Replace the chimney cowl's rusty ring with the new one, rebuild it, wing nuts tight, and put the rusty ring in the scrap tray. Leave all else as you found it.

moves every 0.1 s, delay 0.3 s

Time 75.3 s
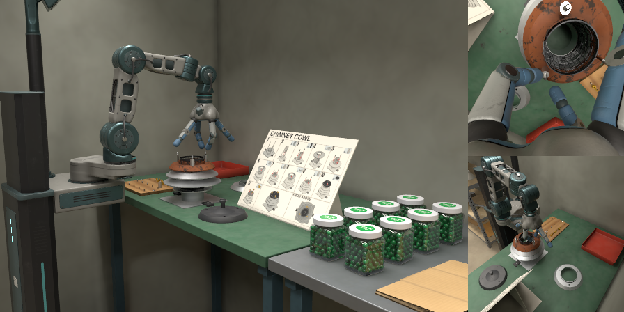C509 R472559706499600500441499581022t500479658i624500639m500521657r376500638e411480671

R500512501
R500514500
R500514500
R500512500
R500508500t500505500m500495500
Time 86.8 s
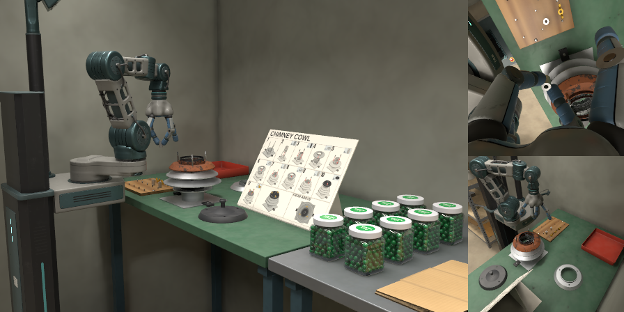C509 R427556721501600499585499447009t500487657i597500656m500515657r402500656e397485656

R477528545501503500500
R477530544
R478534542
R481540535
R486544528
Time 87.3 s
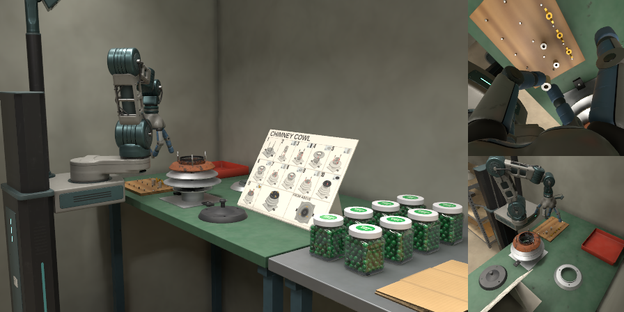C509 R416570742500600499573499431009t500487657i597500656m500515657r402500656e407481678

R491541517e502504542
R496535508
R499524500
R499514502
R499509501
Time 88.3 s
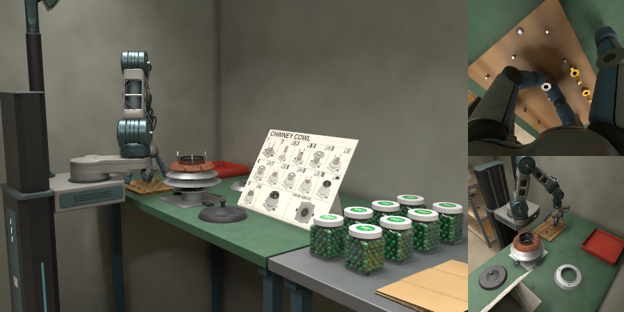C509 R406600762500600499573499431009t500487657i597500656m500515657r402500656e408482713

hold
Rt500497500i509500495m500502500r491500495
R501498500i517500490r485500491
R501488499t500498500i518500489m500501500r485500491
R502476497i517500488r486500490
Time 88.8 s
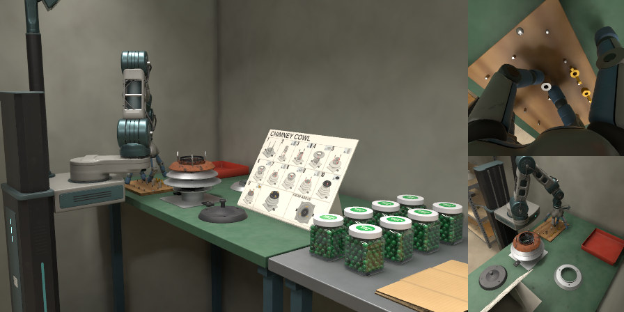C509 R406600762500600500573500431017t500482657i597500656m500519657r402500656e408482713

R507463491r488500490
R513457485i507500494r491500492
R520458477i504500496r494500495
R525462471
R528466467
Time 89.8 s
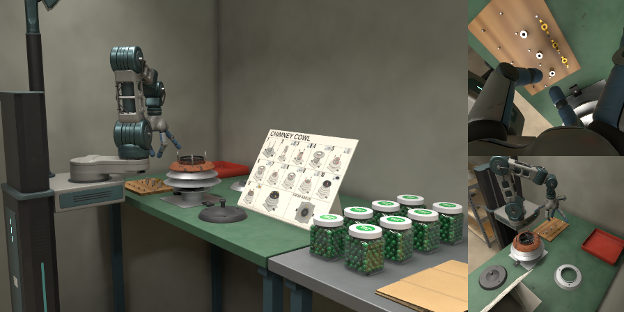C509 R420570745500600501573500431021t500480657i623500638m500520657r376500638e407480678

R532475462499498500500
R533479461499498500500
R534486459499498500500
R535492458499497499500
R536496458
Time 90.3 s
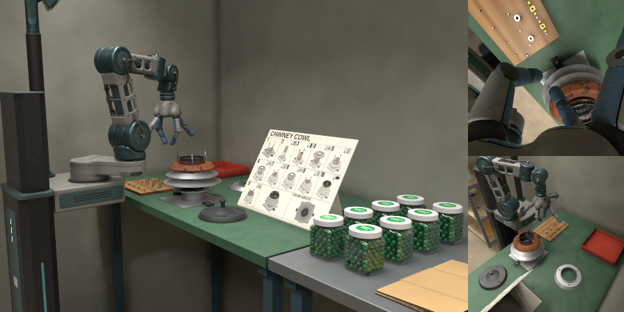C509 R437555726500600501575501434021t500480657i624500638m500520657r376500638e398481665

R534499460499498500500
R528503467
R520506476
R511505488499500499500
hold
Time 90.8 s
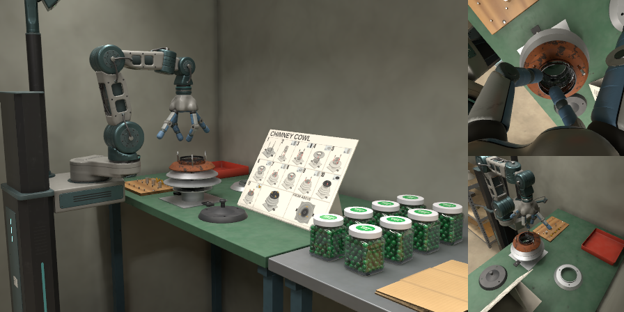C509 R455550704499600501578501437021t500480657i624500638m500520657r376500638e395480664

R501500500
hold
Rt500499501m500501501
Rt500489504i496500503m500511504r504500503
Rt500466507i486500510m500534507r513500510
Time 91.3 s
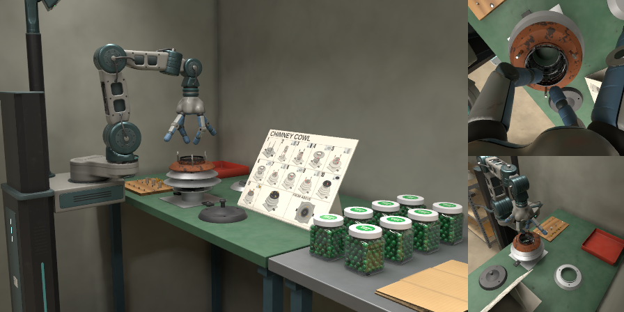C509 R460552698500600500578500437021t500480657i624500638m500520657r376500638e396479665

Rt500450505i477500516m500556504r523500516
Rt500449498i475500515m500559497r525500515
Rt500460493i482500510m500543493r519500510
Ri490500505
hold
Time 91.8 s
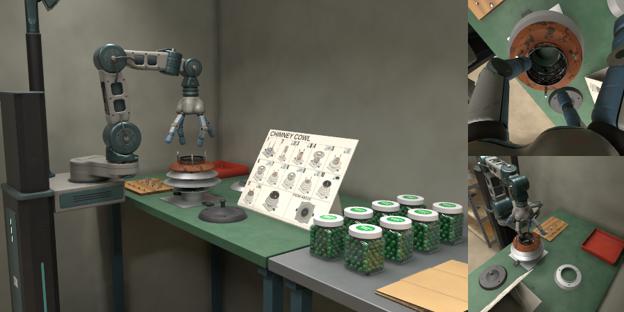C509 R460552698500600500578500437085t500447665i612500647m500551664r388500647e396479665

hold
R500504500t500505499i493500500m500495499r507500500
R500508500t500511500i487500500m500488500r513500501
R500514500t500511500r512500500e503500497
R500518500t500511500i489500500m500489500r511500500
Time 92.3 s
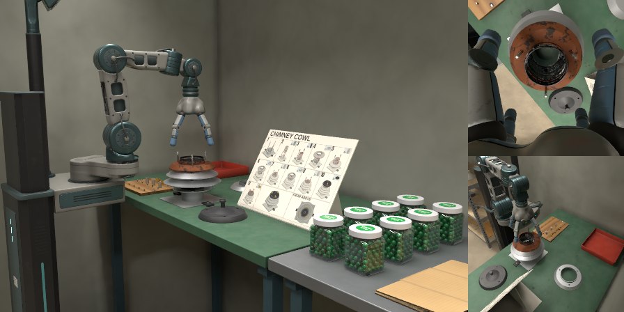C509 R460552698500600500578500437160t500407658i594500657m500593658r406500657e396479665

R500520499t500511500i489500500m500489500r511500500
R500521500t500511500i489500500m500489500r511500500
R500520501t500509500i489500500m500489500r510500500
R500518500t500502500i496500500m500496500r504500500
R499515500t500503500i497500500m500498500r503500500
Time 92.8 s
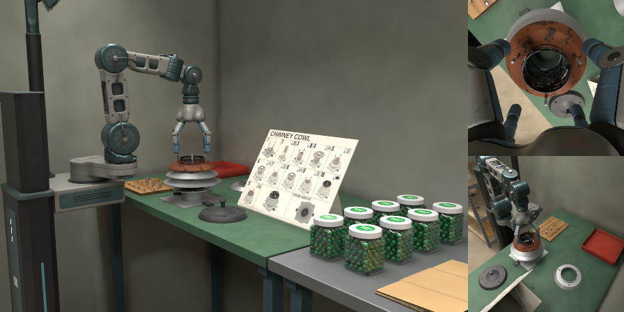C509 R460560697500600500578500437134t500424658i577500658m500577658r423500658e398479665

R499511500t500502500i498500500m500498500r503500500
R500507500t500505500i492500500m500492500r508500500
R500504500t500501500i498500500m500498500r502500500
R500502500t500505500i493500500m500493500r507500500
Rt500499500i502500500m500502500r497500500
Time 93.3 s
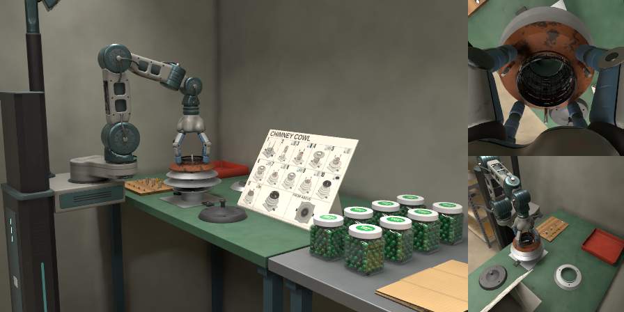C509 R460569698500600500578500437117t500433658i568500658m500569658r432500658e400479666

hold
Rt500498499m500504499r495500499
Rt500504500i496500500m500497500r503500500
hold
R500500500t500505500m500495500r505500500
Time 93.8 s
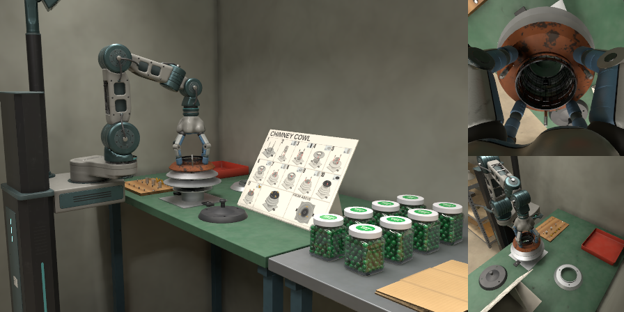C509 R460569698500600500578500437113t500434658i565500658m500565658r435500658e400479666

Rt500502500
Rt500505500i492500500m500491500r508500500
Rt500509499i486500499m500486499r513500499
Rt500510499i485500499m500486499r514500499
Rt500510499i486500498m500486498r514500498
R500500500
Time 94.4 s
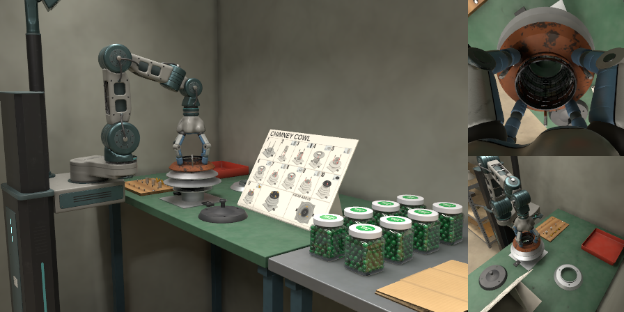C509 R460569698500600500578500438103t500439658i561500658m500561658r440500657e400479666

R500499500
R500497500
R500493500
R500483500
R500473500
R501461504
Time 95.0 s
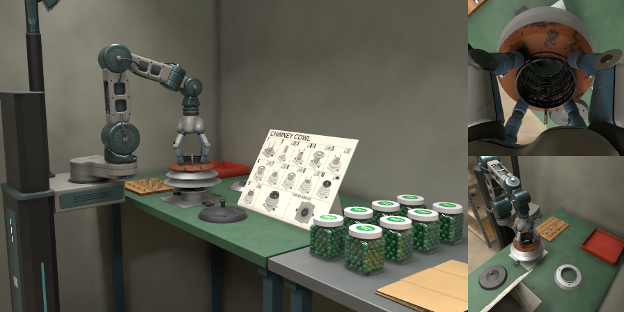C509 R460569698500600500578500437092t500444657i555500657m500556657r444500657e400479666

R502456511
R504469528
R506486544
R508497553
R508500554
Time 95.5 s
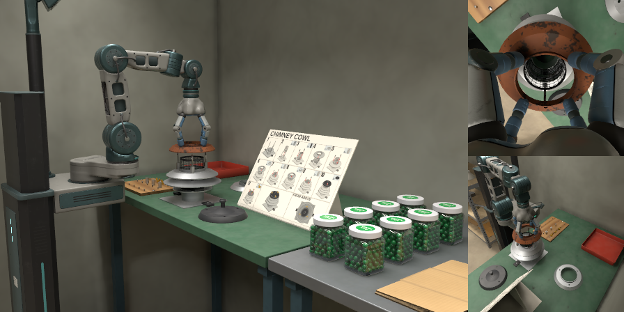C509 R461551701500600500578500437092t500444657i555500657m500556657r444500657e397480666

R508502553
R508504554
R508506554
R507508553e523505534
R507511552
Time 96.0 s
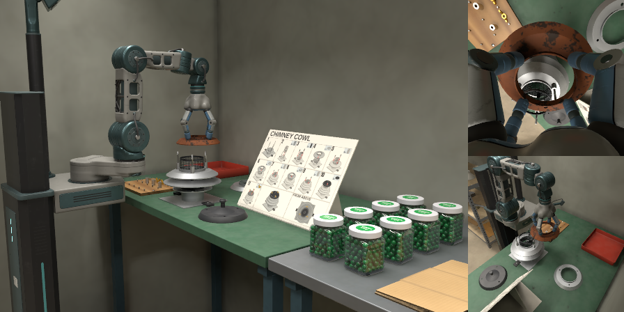C509 R465550729500600499578500437092t500444657i555500657m500556657r444500657e410479680

R507514550
R508516551
R508517551i487501498r514501498
R507518550
R507518550i487501498r514501498
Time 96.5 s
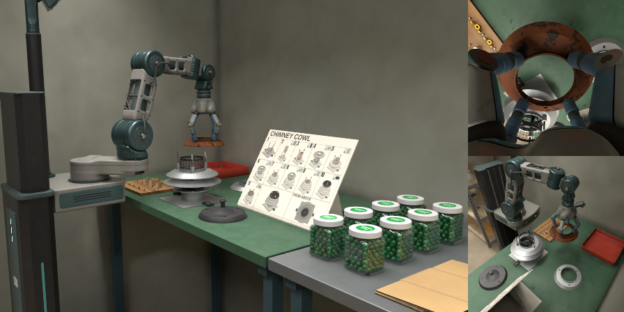C509 R469556757499600499578500437092t500444657i555500657m500556657r444500657e422482700

R507518550i487501499r514501499
R508518550i487501499r514501499
R508519550i487501498r514501498
R508519550i487501498r514501498
R507518549i487501498r514501498
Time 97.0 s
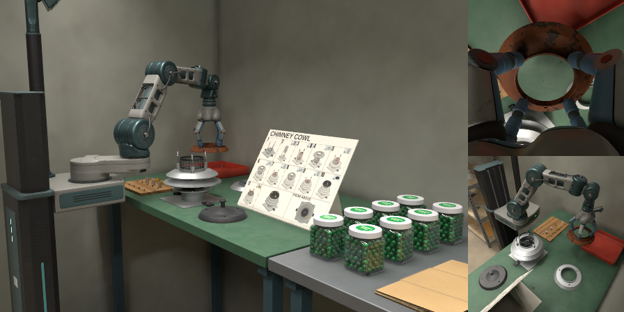C509 R473566784499600499578500437092t500444657i555500657m500556657r444500657e431491724

R507518549i487502498r513502498
R507521548i487502498r513502498
R507524544i487502498r514502498
R505526530i487502498r514502498
R504524515i487502498r514502498
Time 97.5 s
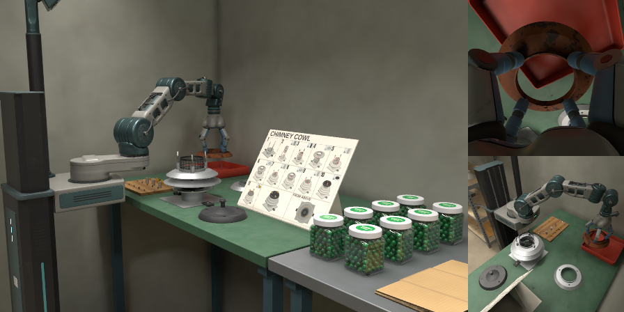C509 R477576811499600499578500437092t500444657i555500657m500556657r444500657e436506749

R503513505i487502498r514502498
R502504501i487502498r514502498
Ri487502498r514502498
Ri487502498r514502498
Ri487502498r514502498
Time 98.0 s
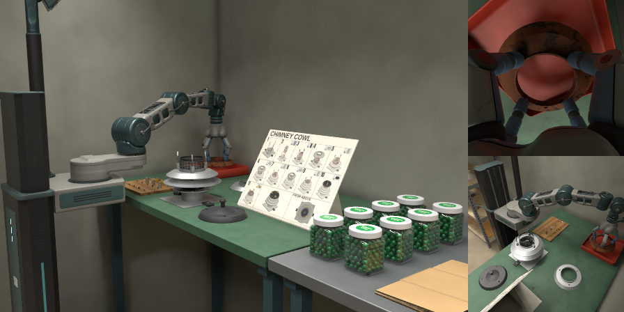C509 R479587822500600500578500437092t500444657i555500657m500556657r444500657e437521763

Ri487502498r514502498
Ri487502498r514502498
R501499499i487502498r514502498
Ri487502498r514502498
Ri487502498r514502498
R500499500i487502498r514502498
Ri487502498r514502498
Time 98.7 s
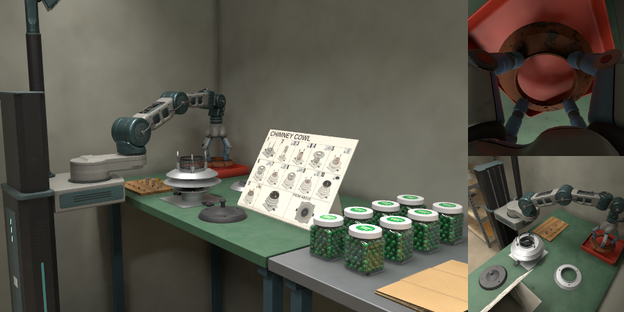C509 R479587822500600500578500437092t500444657i555500657m500556657r444500657e437520763

R498502502i487502498r514502498
R495508505i487502498m499486498r514502498e498505501
R494514505i487502498r514502498e499507502
R497518503i487502498r514502498e500506500
R500519500i487502498r514502498e501505499
R500519500i487502498r514502498e501505500
R500515500i487502498r514502498e501505499
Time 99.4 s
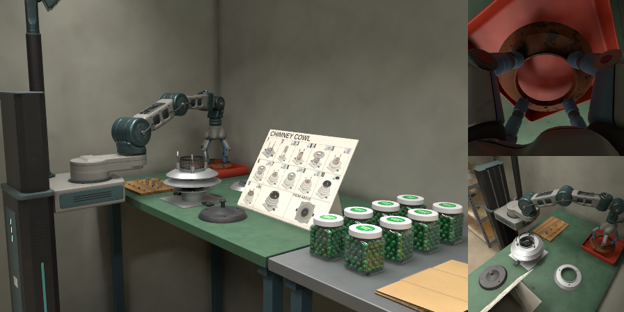C509 R477590823500600500578500437092t500444657i555500657m500556657r444500657e437522764

R500508500i487502498r514502498
R500504499t500504500i494501500m500493500r507501500
R500500500t500501500i501500500m500501500r501500500
Rt500498500i502500500m500502500r498500500
Rt500496500i504500500m500504500r496500500
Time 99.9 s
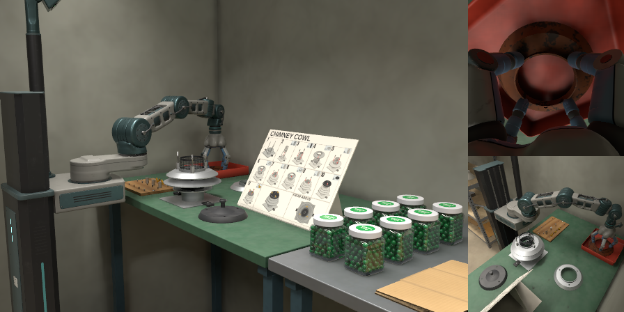C509 R477599823500600500578500437092t500444657i555500657m500556657r444500657e437525764

Rt500489500i510500500m500510500r490500500
Rt500491500m500509500
Rm500506500r494500500
Rm500502500r498500500
R500495500i501500500
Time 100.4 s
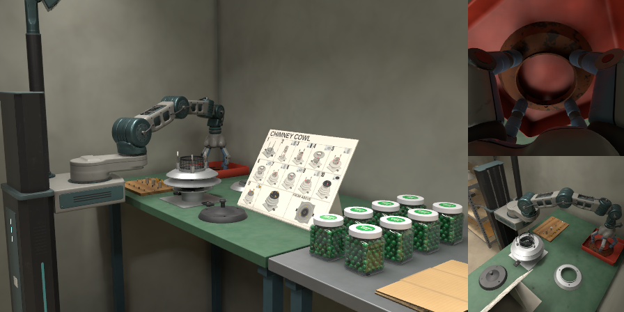C509 R477599823500600500578500437103t500439657i560500658m500561658r439500658e437525764

R500484500
R501471497
R504460492
R509460482
R517472468500499500500
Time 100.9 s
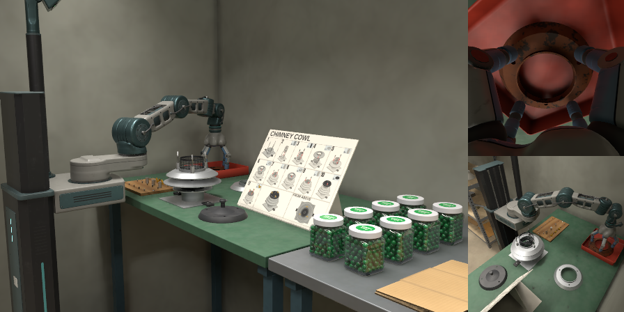C509 R477596823500600500578500437114t500433657i567500658m500567658r433500658e437524764

R523487456
R525495452500498500500e514483462
R524499452t500490500i510500500m500510500r489500500
R525500452500498500500
R525500452500498501500t500492500r492500500
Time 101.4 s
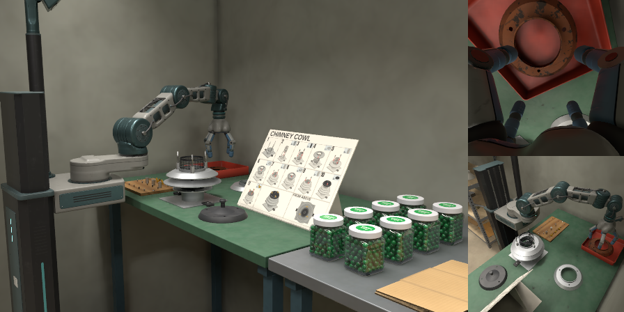C509 R484580811500600500578500438114t500433657i567500658m500567658r433500658e440513753

R525500452499497501500
R526500452i502500500m500502500
R525500452500498500500
R525499452500498500500
R525499452
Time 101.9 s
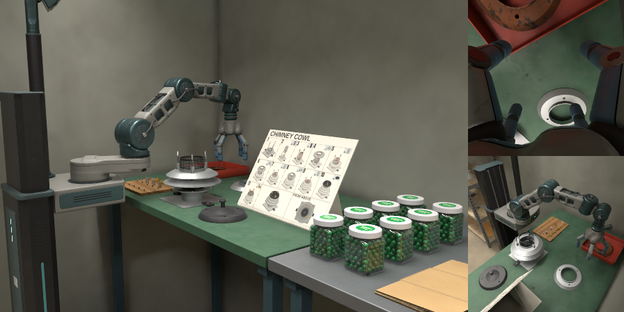C509 R497580785500600500581500442134t500423657i576500658m500576658r424500658e446506735

R525502453500499500500e512501472
R524506454500498500500e512503473
R520512461e511504480
R512519477e508506488
R506519490
